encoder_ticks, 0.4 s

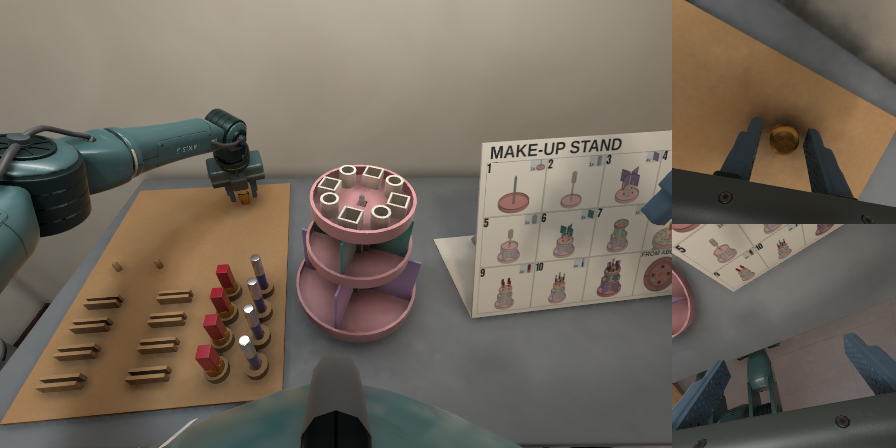R joints 137 80 -102 121 -64 115 -125, 302 -351 319, -1 -1 -100, -16 -99 1, 110. L joints 86 17 -109 43 -92 61 -130, 682 226 34, 29 11 -95, 34 -94 0, 40. Torso joints 317. Base. Camera 111 0 498, 71 0 -70, 0 -100 0
3609,2954,887,3423,1323,3360,627,110,3026,2246,804,2534,1007,2743,564,40,317,0,0,2048

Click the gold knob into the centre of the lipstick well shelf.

3609,2954,887,3423,1323,3360,627,110,3025,2249,801,2542,1001,2735,573,0,317,0,0,2048
